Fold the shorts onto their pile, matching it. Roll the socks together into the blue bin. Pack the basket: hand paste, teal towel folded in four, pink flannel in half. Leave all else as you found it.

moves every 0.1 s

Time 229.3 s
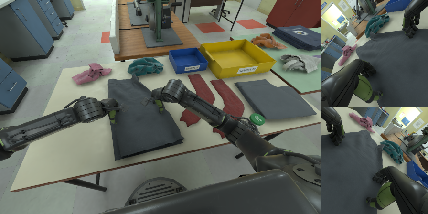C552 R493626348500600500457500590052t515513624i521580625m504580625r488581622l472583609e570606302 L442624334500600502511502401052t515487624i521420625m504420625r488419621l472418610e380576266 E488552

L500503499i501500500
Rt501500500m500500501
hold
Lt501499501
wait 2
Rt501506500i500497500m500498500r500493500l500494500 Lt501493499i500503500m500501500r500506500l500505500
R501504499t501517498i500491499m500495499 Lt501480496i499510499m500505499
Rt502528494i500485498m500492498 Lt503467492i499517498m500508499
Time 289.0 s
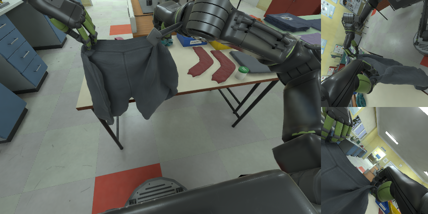C552 R496551363486582556458444571002t515541623i521558625m504560624r487555622l473557609e587549317 L436550350501594534401496514000t513451620i526444625m504440626r487448622l473446609e392545284 E488552

R500543500494510504500 L500542500495499499500t507472483r500501500l500501500
R499543501492507502500 L500544501494499499500m501516493
R499540504492505501500i499493498 L499541503495499498500
R499542507492504500500m500497500e495515501 L499542505494498498500
R499542508492504499500 L499542507494498499500
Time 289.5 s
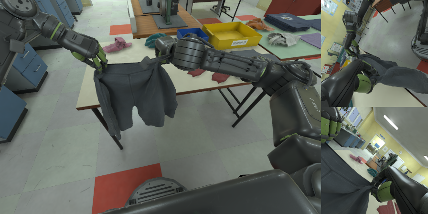C552 R496574365490588546470454583002t514541623i521558625m504559624r487555622l473557609e584559318 L436573352503597525401500512000t513450620i527444625m505439627r487448622l473447609e391558283 E488552

R498540509492504499500l500499500 L499540508495498499500e505514502
R498539510492503500500t502510497i500493498 L498539509495498499500
R498537511493503500500r500498500 L498538509495499499500
R498537511493504500500m500497499 L498537510495499499500
R497535511494504500500t502511496i500492497l500499500 L498536511495498499500
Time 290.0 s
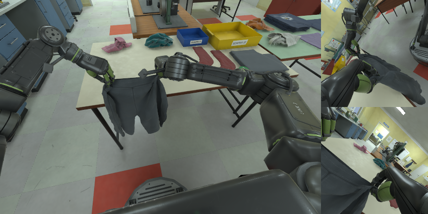C552 R495597370493594532475467591002t514540623i521557626m504559625r487554622l473556609e580568319 L435596358505599515400504509000t513450620i527444626m505439627r487448622l473447609e395566285 E488552

R497532511494503500500 L498533510496498499500
R498530511494503500500m500497499e491509501 L498531509496499499500
R498526509495502500500e492507501 L498527508496499499500
R499515505497501500500e494505501 L499516504
R500505501499501500500e496502501
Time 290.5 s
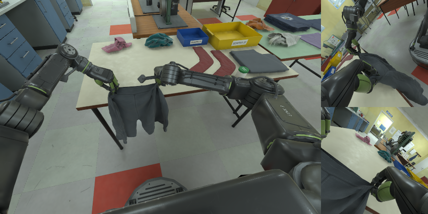C552 R494612375495597523479476595002t514540623i522557625m504558625r487554622l473555609e576573319 L434611362507599508400507506000t513450620i527444626m505439627r487448622l473447609e404569289 E488552

hold
L500498498
hold
hold
R501498500 L500498500
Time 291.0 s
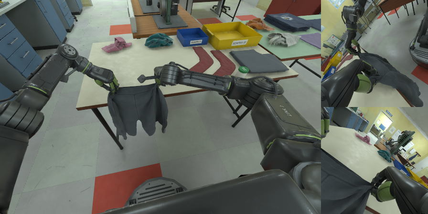C552 R494612375495597523480476595002t514540623i522557625m504558625r487554622l473555609e575573319 L434611363507599508400507506000t513450620i527444626m505439627r487448622l473447609e404569290 E488552

R501498501 L500498501
L501498500
hold
hold
hold
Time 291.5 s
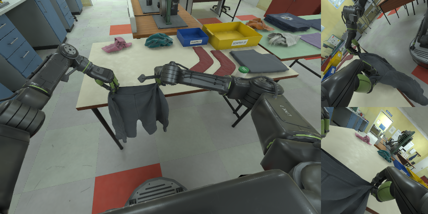C552 R494612376495597523480476595002t514540623i522557625m504558625r487554622l473555609e575573319 L434611363507599508400507506000t513450620i527444626m505439627r487448622l473447609e404569290 E488552

hold
hold
hold
hold
hold
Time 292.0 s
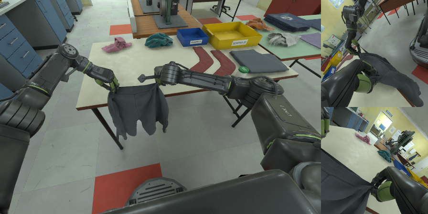C552 R494612376495597523480476595002t514540623i522557625m504558625r487554622l473555609e575573319 L434611363507599508400507506000t513450620i527444626m505439627r487448622l473447609e404569290 E488552

hold
hold
hold
hold
hold
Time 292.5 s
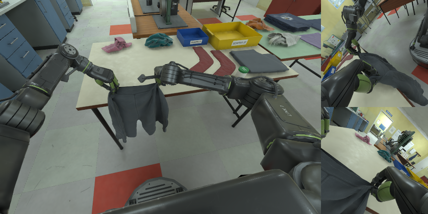C552 R494612376495597523480476595002t514540623i522557625m504558625r487554622l473555609e575573319 L434611363507599508400507506000t513450620i527444626m505439627r487448622l473447609e404569290 E488552

hold
hold
hold
hold
hold
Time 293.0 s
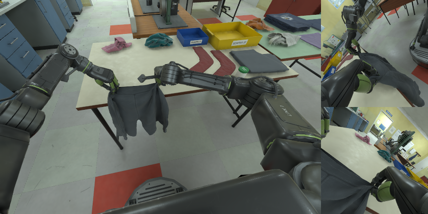C552 R494612376495597523480476595002t514540623i522557625m504558625r487554622l473555609e575573319 L434611363507599508400507506000t513450620i527444626m505439627r487448622l473447609e404569290 E488552

hold
E512498
E532494
E548492
E547492
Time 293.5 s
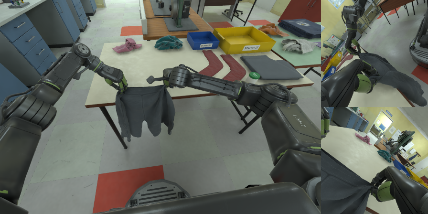C551 R508613375497597524489476596002t514540623i522557625m504558625r487554622l473555609e584573310 L448611369508599507401507516000t513450620i527444626m505439627r487448622l473447609e411569299 E494551

hold
hold
hold
hold
hold
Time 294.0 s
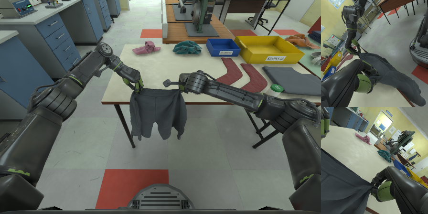C550 R524613373500597524500476597002t514540623i522557625m504558625r487554622l473555609e592573300 L463612373509599507404507526000t513450620i527444626m505439627r487448622l473447609e419570308 E500550

hold
hold
hold
hold
hold
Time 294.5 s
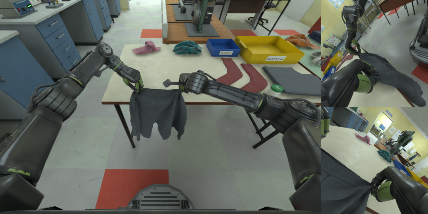C550 R524613373500597524500476597002t514540623i522557625m504558625r487554622l473555609e592573300 L463612373509599507404507526000t513450620i527444626m505439627r487448622l473447609e419570308 E500550

hold
B503500500
B509500500
B518500500
Rt502512496 B526500500
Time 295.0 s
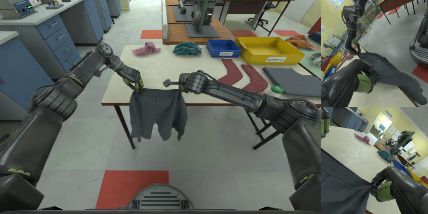C550 R524613374500597524500476597002t514540623i522557625m504558625r487554622l473555609e592573302 L463611374509599507404507526000t513450620i527444626m505439627r487448622l473447609e419570309 E500550

B534500500
B540500500
Rr500498500 B546500500
Rm501496499 Lr501501499 B551500500
Rl500499500 B553500500
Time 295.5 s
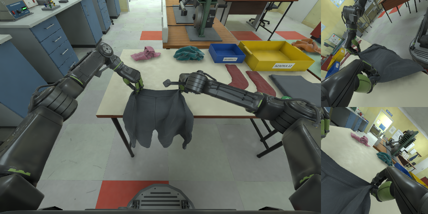C550 R524613373500597524500476597002t514540624i522556625m504558625r487553622l473555609e592573301 L463612373509599507404507526000t513450620i527444626m505439627r487448622l473447609e419570308 E500550

B556499499
B556499499
B556500500
B554500500
L499498498 B551500500
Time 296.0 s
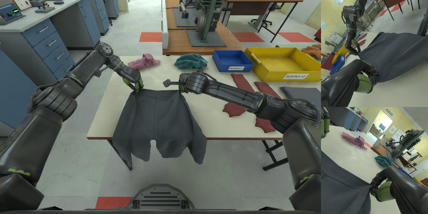C550 R524613373500597524500476597002t514540624i522556625m504558626r487553622l473554609e592573300 L463612373509599506404507526000t513450620i527444625m505439627r488449622l473447609e419570307 E500550

B547500500
B541500500
B534500500
B528500500
B520500500
